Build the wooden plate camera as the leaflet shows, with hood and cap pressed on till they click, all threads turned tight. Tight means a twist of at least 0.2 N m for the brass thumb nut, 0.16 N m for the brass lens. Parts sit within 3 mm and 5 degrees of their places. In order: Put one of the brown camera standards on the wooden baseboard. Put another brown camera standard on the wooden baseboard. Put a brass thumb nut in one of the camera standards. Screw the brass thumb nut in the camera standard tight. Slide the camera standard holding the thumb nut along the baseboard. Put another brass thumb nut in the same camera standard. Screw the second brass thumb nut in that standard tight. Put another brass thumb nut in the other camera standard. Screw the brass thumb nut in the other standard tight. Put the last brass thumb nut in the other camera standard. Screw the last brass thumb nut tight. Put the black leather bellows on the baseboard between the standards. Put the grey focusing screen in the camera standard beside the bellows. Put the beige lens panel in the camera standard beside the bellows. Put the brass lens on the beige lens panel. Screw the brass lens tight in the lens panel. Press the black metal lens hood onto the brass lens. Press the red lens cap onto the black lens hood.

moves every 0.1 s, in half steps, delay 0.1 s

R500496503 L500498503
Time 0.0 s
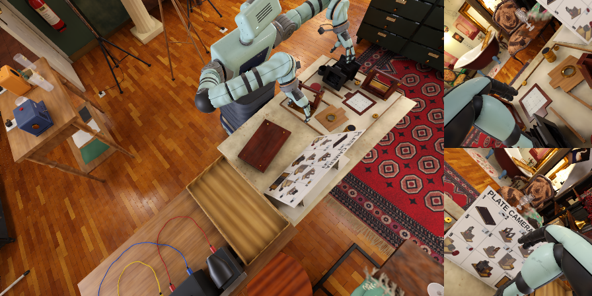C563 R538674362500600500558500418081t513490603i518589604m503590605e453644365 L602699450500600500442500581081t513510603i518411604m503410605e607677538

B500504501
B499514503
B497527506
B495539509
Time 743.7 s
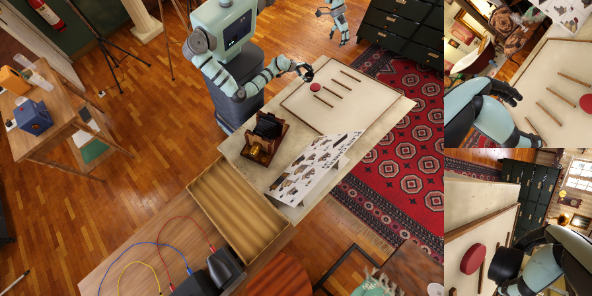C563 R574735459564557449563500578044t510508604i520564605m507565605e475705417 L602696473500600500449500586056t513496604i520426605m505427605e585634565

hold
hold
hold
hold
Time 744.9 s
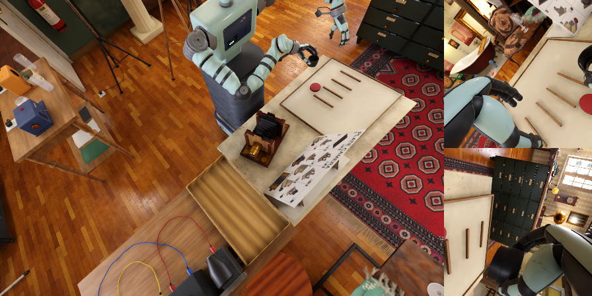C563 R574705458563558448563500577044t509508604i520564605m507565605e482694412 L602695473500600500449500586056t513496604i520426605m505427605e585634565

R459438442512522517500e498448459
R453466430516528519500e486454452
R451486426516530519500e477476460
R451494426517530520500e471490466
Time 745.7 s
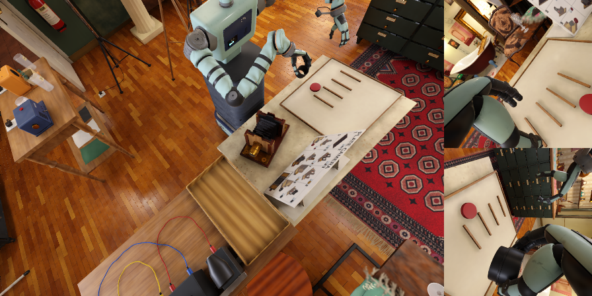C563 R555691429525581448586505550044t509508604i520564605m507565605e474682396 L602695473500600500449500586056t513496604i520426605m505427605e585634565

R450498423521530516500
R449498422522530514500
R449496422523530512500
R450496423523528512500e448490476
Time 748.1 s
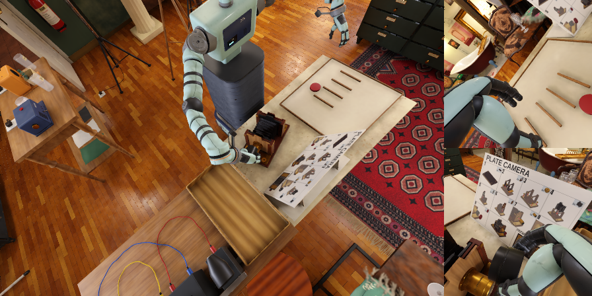C563 R489697331510581558582526449044t509508604i520564605m507565605e429670378 L602695473500600500449500586056t513496604i520426605m505427605e585634565

R497578498
R499558502
R499530504
hold
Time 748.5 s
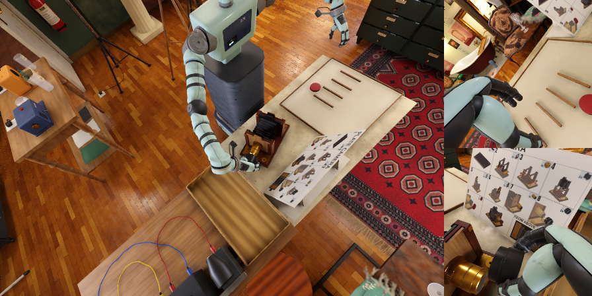C563 R487715328513579559581526447044t509508604i520564605m507565605e432675380 L602695473500600500449500586056t513496604i520426605m505427605e585634565

hold
hold
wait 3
R499496504
hold
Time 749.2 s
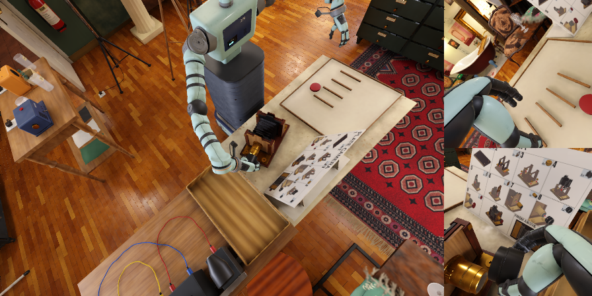C563 R488715328513580559581526447044t509508604i520564605m507565605e432676380 L602695473500600500449500586056t513496604i520426605m505427605e585634565

hold
R493516510
R487538518498502499500
R483550522
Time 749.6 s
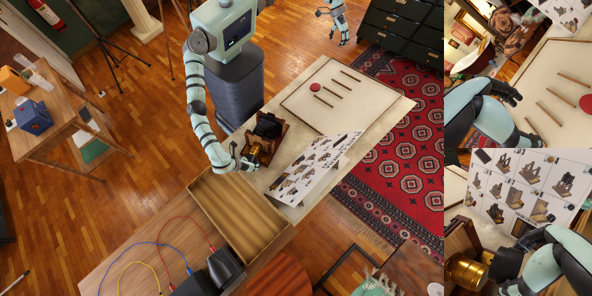C563 R487718330513580559581526447044t509508604i520564605m507565605e431678380 L602695473500600500449500586056t513496604i520426605m505427605e585634565

R483554522501502498500
R488548516
R494538508
R496520505
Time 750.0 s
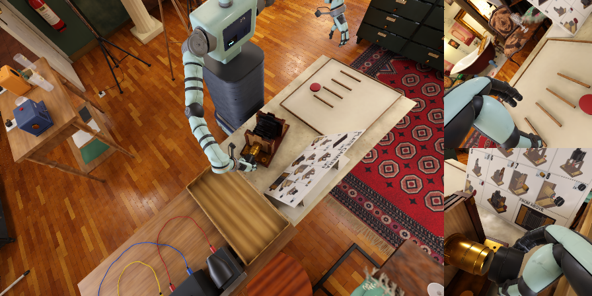C563 R484729333514580559580526446044t509508604i520564605m507565605e425685384 L602695473500600500449500586056t513496604i520426605m505427605e585634565

hold
R500496503
hold
L496498499t500497500i500503500m500503500
L476498485500506500500t500494500i500505500m500505500
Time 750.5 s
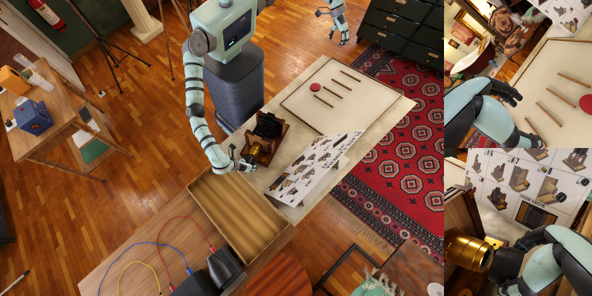C563 R484732333514580559580526446044t509508604i520564605m507565605e426686384 L602695473500600500449500586056t513496604i520426605m505427605e585634565

L452498467500512500500i500505500m500505500
L434496451500516500500t500495500i500505500m500505500
L422496441500518500500t500495500i500505500m500505500
L415498436500520500500i500505500m500505500
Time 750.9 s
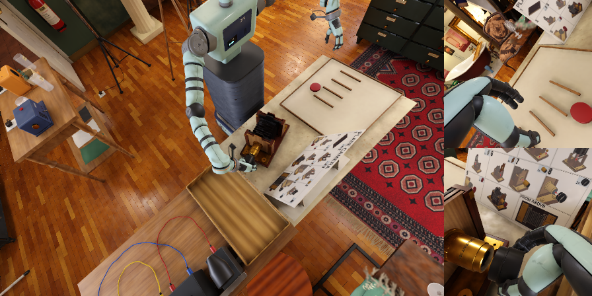C563 R484732333514580559580526446044t509508604i520564605m507565605e426686384 L593695466500600501456499590046t513490604i520432605m505432605e588636559

L415498436499520502500t500496500i500505500m500505500
L415496436497522500500t500496500i500505500m500505500
L416496439498522499500t500496500i500505500m500505500e517518408
L416496439500520500500t500496500i500505500m500505500e512516404
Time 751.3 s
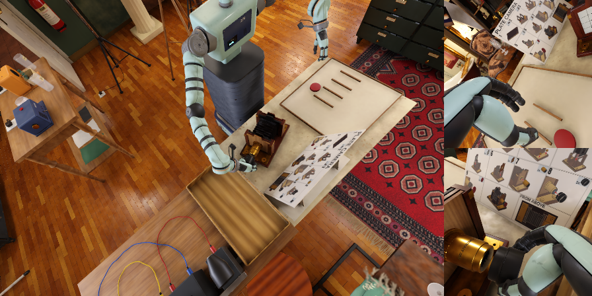C563 R484732333514580559580526446044t509508604i520564605m507565605e426686384 L575695451500600501470500595035t513485604i520438605m505438605e595641543

L414498438499520502500t499496500i500505500m500505500e503512400
L415498436499520502500t499496500i500505500m500505500e497516400
L415496436499520502500t500496500i500505500m500505500e488516399
L416498439499522502500t500496500i500505500m500505500
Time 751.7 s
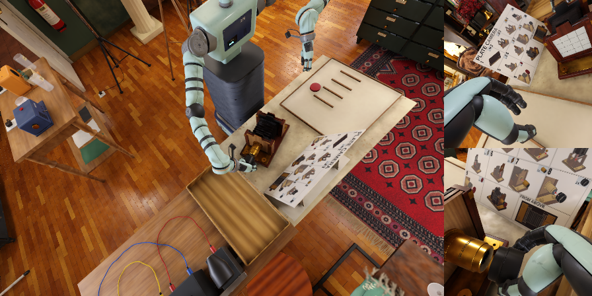C563 R484732333514580559580526446044t509508604i520564605m507565605e426686384 L557695436501600501485499599024t513481604i520444605m505444605e596644520

L416496439497522500500t500495500i500505500m500505500
L416498439497520500500t500495500i500505500m500505500
L417498438497520500500t500495500i500506500m500505500
L417496438497520500500t500495500i500506500m500505500
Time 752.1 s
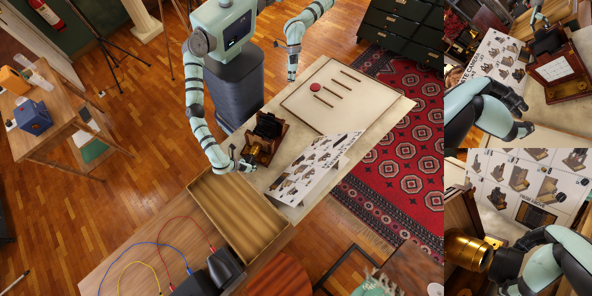C563 R484732333514580559580526446044t509508604i520564605m507565605e425686384 L538696422500600501501499600013t513476605i520450606m505450605e590646499

L418496439499520502500t500495500i500506500m500505500
L418496439499522502500t500495500i500505500m500505500
L417498438497522500500t500495500
L418504439497520500500t500495500
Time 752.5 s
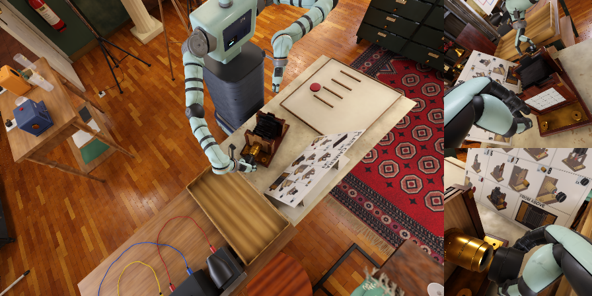C563 R484732333514580559580526446044t509508604i520564605m507565605e425686384 L522696409501600501515499599003t513471605i520456606m505455606e579648480

L423516442497518500500t500495500
L442540457496514502500t500495498i499503499m500503498
L463562472496510502500t502484493i498508496m499508495
L486564489t502482492i497509496m499509495
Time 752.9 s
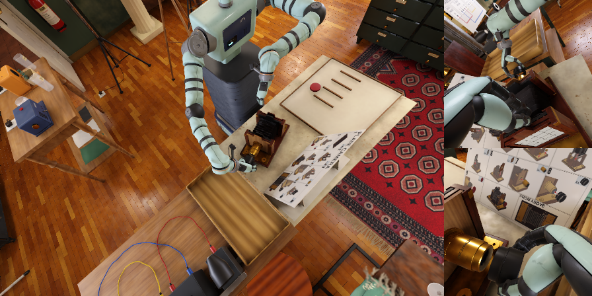C563 R484732333514580559580526446044t509508604i520564605m507565605e425686384 L503701395501600501531499595000t513466605i520458605m505458605e565653467

L498552499t502486495i498506498m500506497
L503528502t501497499i499502499m501501500
L503508502500500500500t500501500i499502499m502499500
Li499501499m500499500
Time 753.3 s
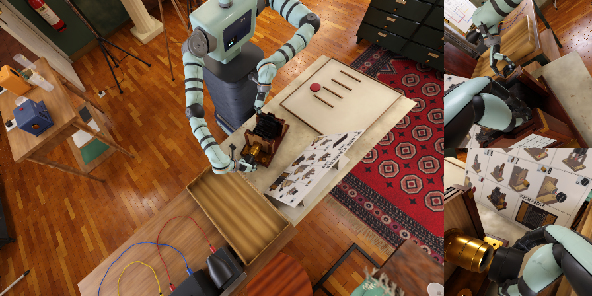C563 R484732333514580559580526446044t509508604i520564605m507565605e425686384 L501712393500600500533500595000t513461603i520458605m504461604e563661466

L500496503
Lt500499499
Li500502500
L502496504
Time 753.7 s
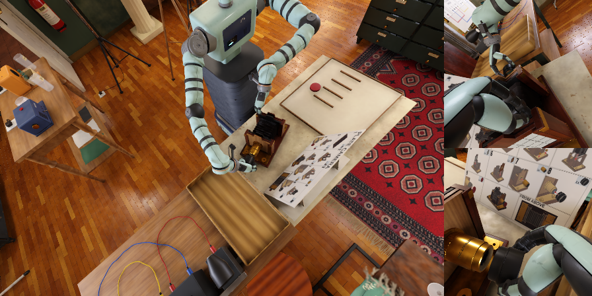C563 R484732333514580559580526446044t509508604i520564605m507565605e425686384 L501712393500600500533500595000t513464603i520457605m505460604e562661466

hold
hold
hold
L500500503
L500504503
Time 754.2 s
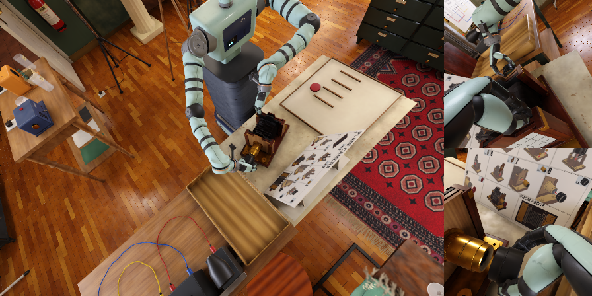C563 R484732333514580559580526446044t509508604i520564605m507565605e425686384 L501712393500600500533500595000t513464603i521458606m505460604e563661466

L500504503
hold
Li499502499
hold
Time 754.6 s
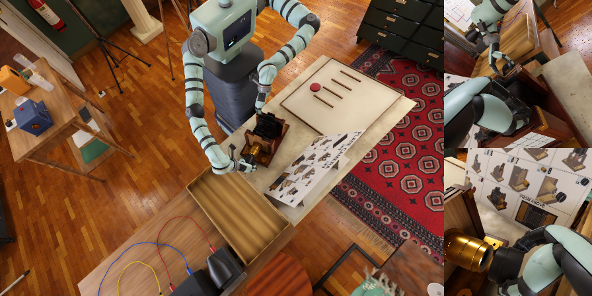C563 R484732333514580559580526446044t509508604i520564605m507565605e425686384 L502713393500600500533500595000t513464603i521458606m505460604e563662466

hold
R501496506 L499500504
R503494510499502502500 L499504504
R503494512499504502500 L500506503
